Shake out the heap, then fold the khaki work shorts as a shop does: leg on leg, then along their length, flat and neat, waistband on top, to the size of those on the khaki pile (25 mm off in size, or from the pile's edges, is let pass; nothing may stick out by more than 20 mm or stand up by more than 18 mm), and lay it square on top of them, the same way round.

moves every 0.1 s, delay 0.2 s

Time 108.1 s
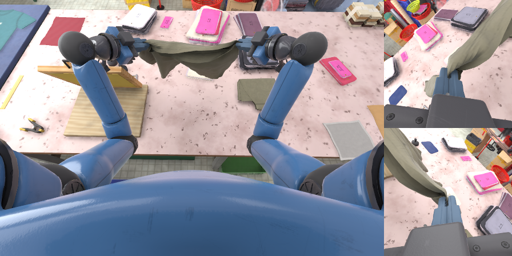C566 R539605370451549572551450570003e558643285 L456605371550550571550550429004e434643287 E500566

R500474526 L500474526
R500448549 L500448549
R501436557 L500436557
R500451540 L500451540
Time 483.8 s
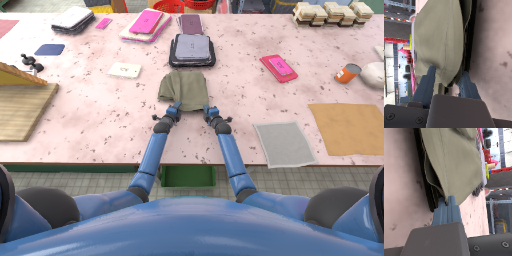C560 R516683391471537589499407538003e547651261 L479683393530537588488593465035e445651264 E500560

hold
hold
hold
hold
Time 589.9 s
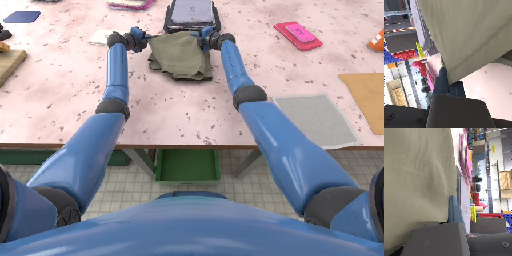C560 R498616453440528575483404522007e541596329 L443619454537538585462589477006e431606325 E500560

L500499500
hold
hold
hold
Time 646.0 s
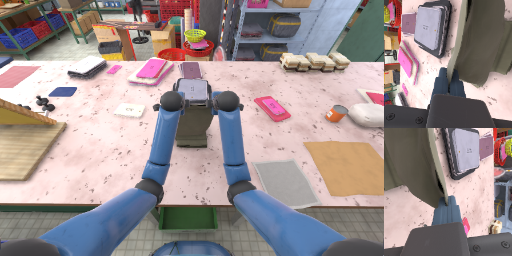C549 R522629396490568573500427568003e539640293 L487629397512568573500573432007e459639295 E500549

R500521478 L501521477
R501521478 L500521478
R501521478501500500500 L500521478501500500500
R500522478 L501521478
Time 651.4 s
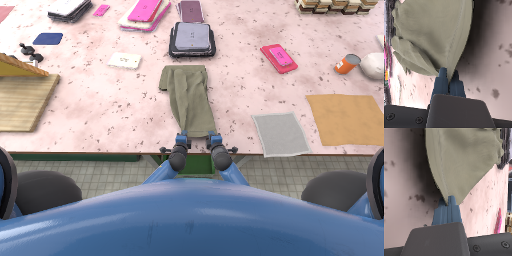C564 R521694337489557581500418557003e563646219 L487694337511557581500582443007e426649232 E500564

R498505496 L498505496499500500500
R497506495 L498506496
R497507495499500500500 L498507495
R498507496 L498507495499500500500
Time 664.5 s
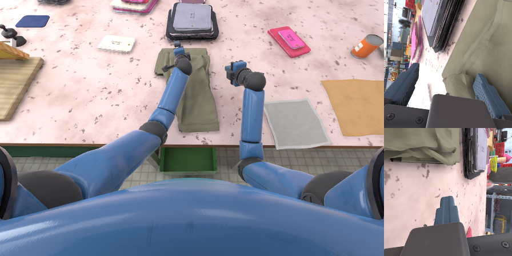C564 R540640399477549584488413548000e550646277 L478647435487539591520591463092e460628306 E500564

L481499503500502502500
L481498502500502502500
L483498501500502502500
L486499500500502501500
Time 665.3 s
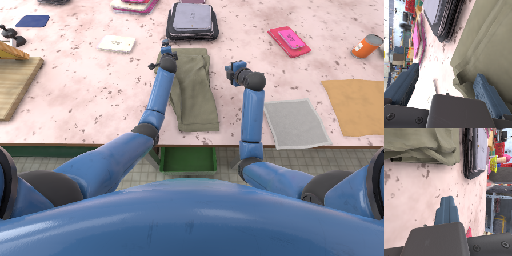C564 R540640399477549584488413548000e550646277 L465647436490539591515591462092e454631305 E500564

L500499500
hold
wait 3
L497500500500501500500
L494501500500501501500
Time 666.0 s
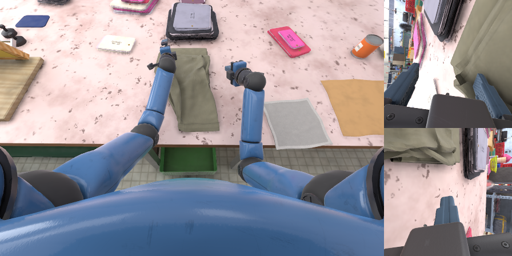C564 R540640399477549584488413548000e550646277 L464646436490539591515591462092e453631305 E500564

L490501500500501501500
L488501500500502501500
L486501500500503501500
L483501500500503502500
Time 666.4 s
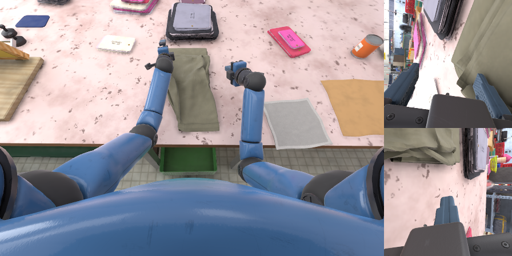C564 R540640399477549584488413548000e550646277 L460647436492539592513592462092e451631304 E500564

L483501500500503502500
L483502500500503502500
L483502500500504503500
L482501499500504503500
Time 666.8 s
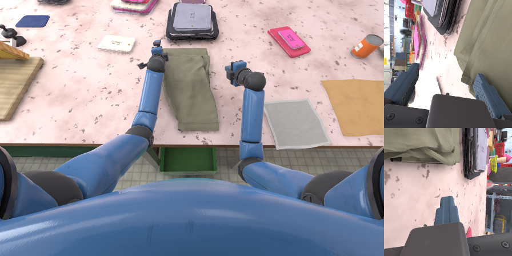C564 R540640398477549584488413548000e550646277 L453648437495539592508592461092e447632304 E500564

L483501499500505503500
L483500498500505503500
L484499497499504502500
L485499496499503501500
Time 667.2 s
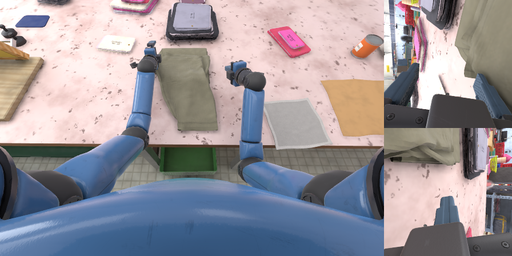C564 R540640399477549584488413548000e550646277 L446648436499539592502592461092e444633303 E500564

L485497495499503500500
L486495493499503500500
L485494492499502500500
L486493492499502500500
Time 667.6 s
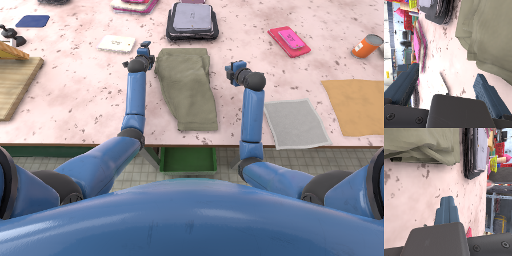C564 R540640398477549584488413548000e550646277 L439647434504541591498591459092e439634301 E500564

L488492493499503500500
L490492493
L492494494499501500500
L495496495499501500500
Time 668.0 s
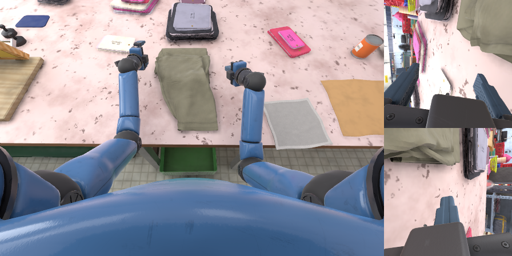C564 R540640398477549584488413548000e550646277 L433644431507542591497591458092e436635300 E500564

hold
hold
hold
L499500494500502500463
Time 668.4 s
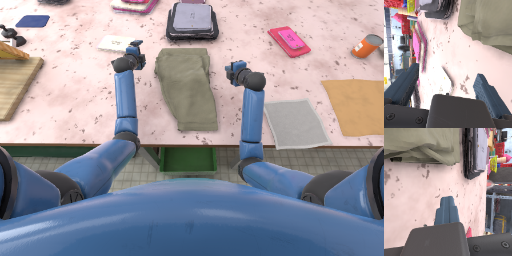C564 R540640399477549584488413548000e550646277 L432643430508543590496590457092e436636299 E500564

L498501487500504500500
L498503480501507500500
L499505474501509500500
L500507469501511500500
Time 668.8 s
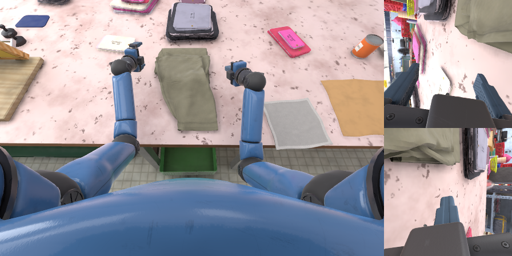C564 R540640398477549584488413548000e550646277 L431644424513542590494591458085e434638295 E500564

L502509466501512500500
L504511465501512500500
L506511466501513499500
L510513467501514499500
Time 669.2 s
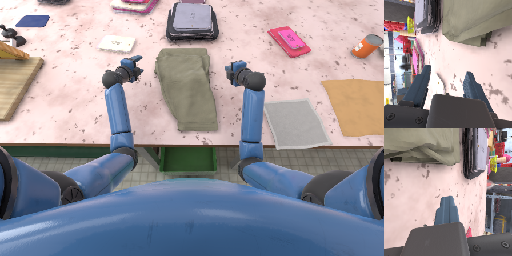C564 R540640399477549584488413548000e550646277 L432648410528541587487591461055e433644283 E500564

L513514468501514499500
L514514473501512499500
L514513478502511499500
L512511483501508499500
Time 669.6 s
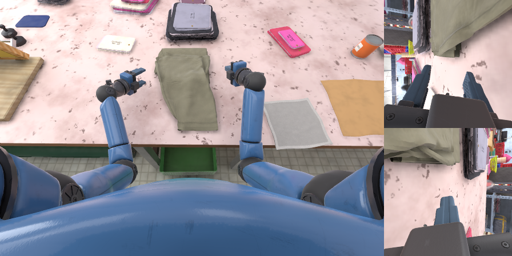C564 R540640399477549584488413548000e550646277 L437654396546539580481592466055e433647274 E500564

L509508488500505500500
L505503494500503500500
hold
L500500500
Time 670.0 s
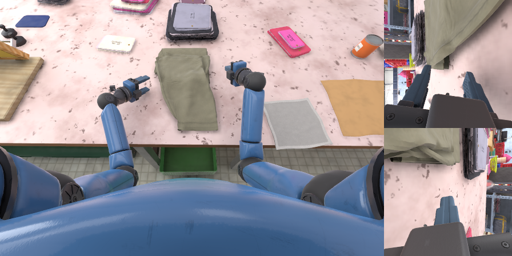C564 R540640399477549584488413548000e550646277 L441657390553538576478593469055e434648271 E500564

hold
R499499500
R494499503
R487500506499500499500
R480500510
R473500514498500500500
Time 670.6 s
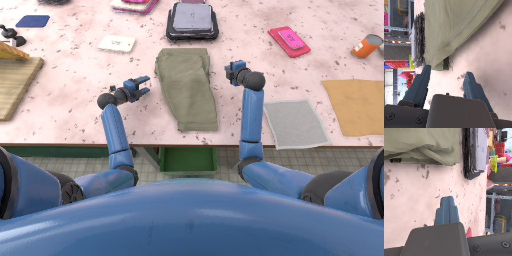C564 R538640400477550584488413548000e549646279 L441657390553538576478593469055e434648271 E500564

R468500516498500500500
R465500517498501499500
R464500517498501499500
R465500516498500499500
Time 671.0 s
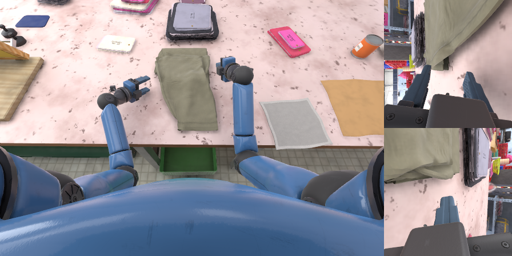C564 R526641406478552582487415551000e545642286 L441657390553538576478593469055e434648271 E500564

R466501515498500499500
R467501515498500500500
R468501514498500500500
R468501513498500499500
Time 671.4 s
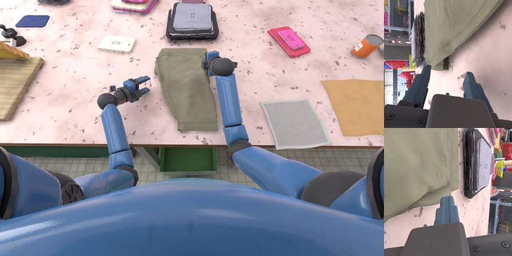C564 R510641414479555581486417553000e538637294 L441657390553538576478593469055e434648271 E500564

R469501512498500499500
R470501511498501500500
R470502511498501500500
R471502510498500499500
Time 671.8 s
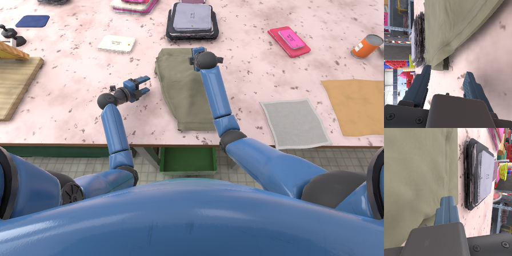C564 R496642420480558579486419556000e531631301 L441657390553538576478593469055e434648271 E500564

R472502509498500499500
R472503509498500499500
R473504508
R472506507499501500500
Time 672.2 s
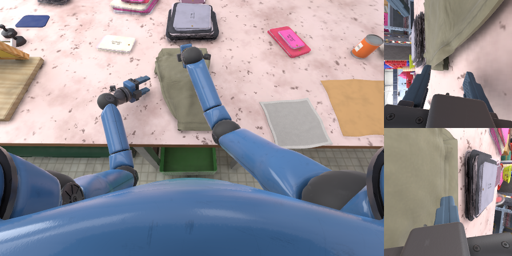C564 R483643424481561577485420559000e523623308 L441657390553538576478593469055e434648271 E500564

R472515506499502500500
R474523505500502500500
R482526504500502500500
R490524503
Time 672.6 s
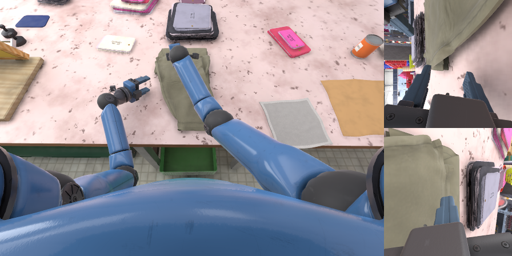C564 R471649428483562577486422560000e516615312 L441657390553538576478593469055e434648271 E500564

R496519501
R500513500
R501507499
hold
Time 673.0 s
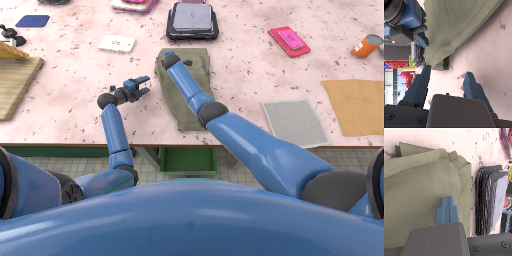C564 R467657429484562577487421560000e513610314 L441657390553538576478593469055e434648271 E500564

R500500500
hold
hold
R501500501
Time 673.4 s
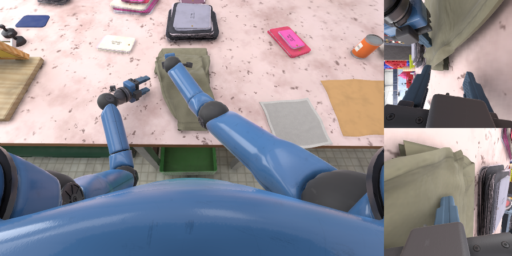C564 R467659429484562577487421560000e513610314 L441657390553538576478593469055e434648271 E500564

R502500502
R503499504
R504500505
R506500506
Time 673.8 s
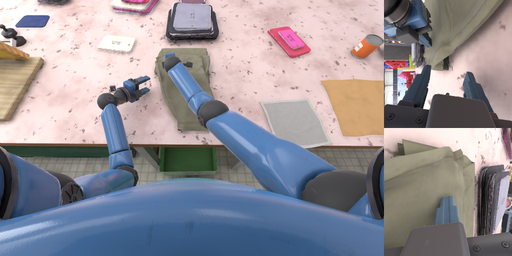C564 R467659430484562577487421560000e513609315 L441657390553538576478593469055e434648271 E500564

R507500507
R506499508
R506500507
R505500506
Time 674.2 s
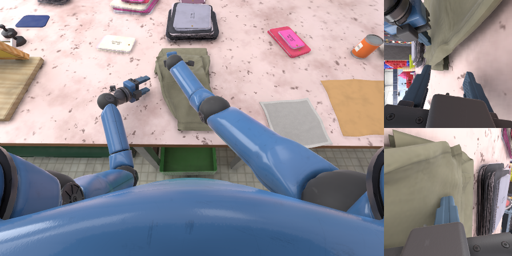C564 R470659433484562577487421560000e514605318 L441657390553538576478593469055e434648271 E500564

R504500505
R504499504
R503500503
hold
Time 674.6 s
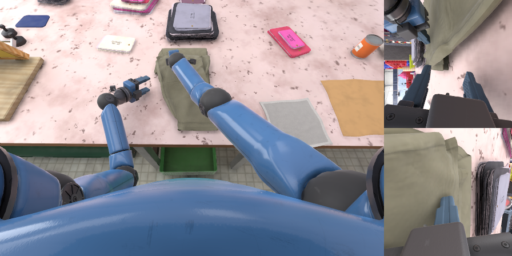C564 R472659435484562577487421560000e514600321 L441657390553538576478593469055e434648271 E500564

hold
hold
hold
hold
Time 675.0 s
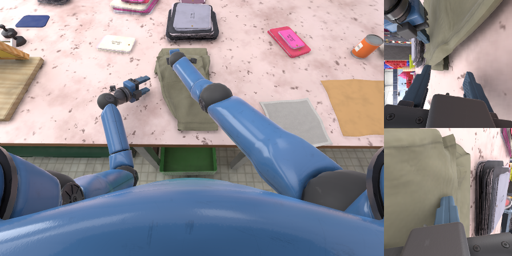C564 R472659436484562577487421560000e514599322 L441657390553538576478593469055e434648271 E500564

R499497499
R497494497499500500500
R495491494
R494490492498500500500
R492493488497500499500
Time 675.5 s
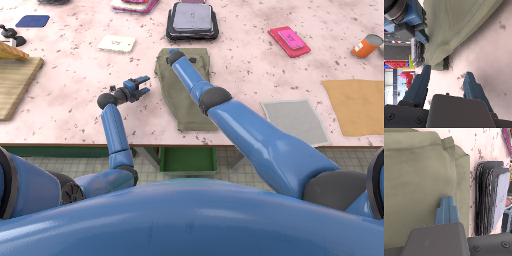C564 R471657434484563576487422561000e514603319 L441657390553538576478593469055e434648271 E500564

R490496486498500499500
R491500485498500499500
R493504486497501499500
R496508492
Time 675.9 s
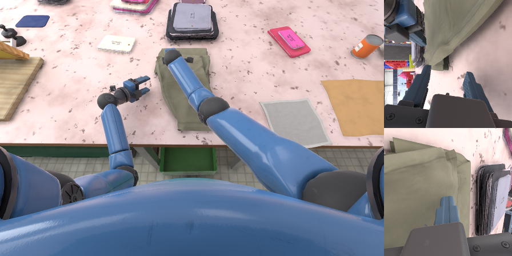C564 R467655429485566574486425564000e513609315 L441657390553538576478593469055e434648271 E500564

R499510497499500500500
R500510500
R500508501
R501504500
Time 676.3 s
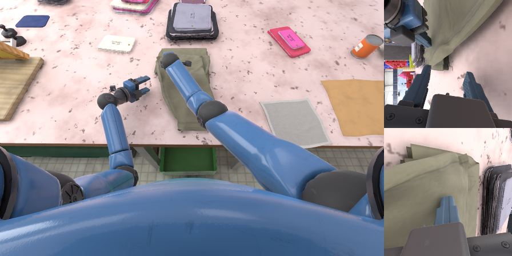C564 R466660427486567572486426566000e512609314 L441657390553538576478593469055e434648271 E500564

R501504499
hold
hold
R501504501
R502504502
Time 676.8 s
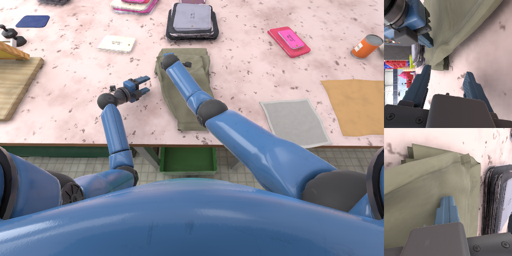C564 R466660427485567573486426566000e512609315 L441657390553538576478593469055e434648271 E500564

R504504504
R506504506
R507503507
R507503508
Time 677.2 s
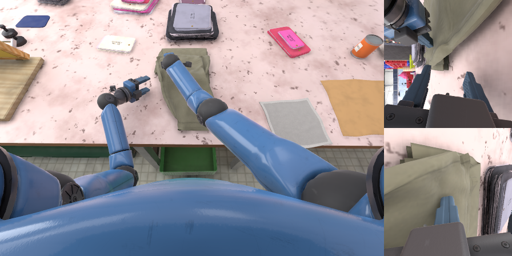C564 R467660428485567573486426566000e513607316 L441657391553538576478593469055e434648271 E500564

R507504508
R507503508
R507504508
R507504507
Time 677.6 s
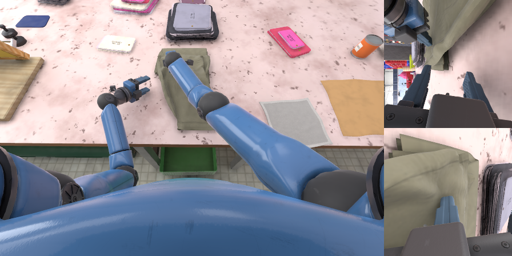C564 R469660431485567573486426566000e513601320 L441657390553538576478593469055e434648271 E500564

R506503504
R505503502e499482507
Re499484506
hold
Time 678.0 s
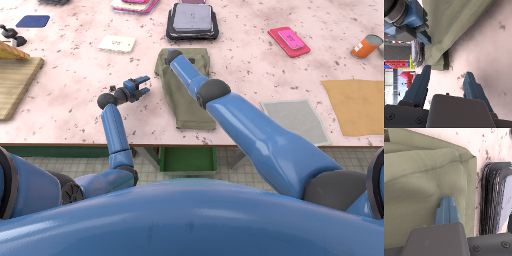C564 R471660434485567573486426566000e512592324 L441657390553538576478593469055e434648271 E500564

hold
hold
hold
hold
hold
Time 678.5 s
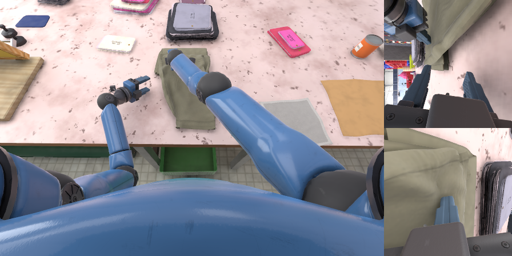C564 R471660434485567573486426566000e512590325 L441657390553538576478593469055e434648271 E500564

R502500501500500500540e505524492
R503496499501500500540e508543484
R503493497501500500540e507536485
R503488495502500500540e506527488
R504482492503499500540e508530484
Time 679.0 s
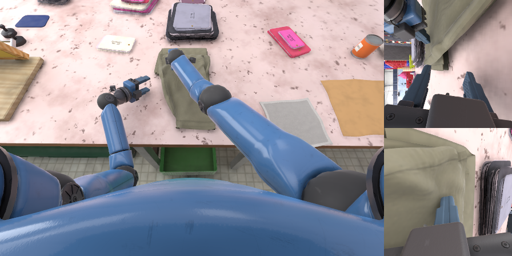C564 R472658433485567573486425565012e514603319 L441657390553538576478593469055e434648271 E500564

R509478489503498501534e513535481
R520477487503496501500
R529478484504494501500
R537479483504493501500
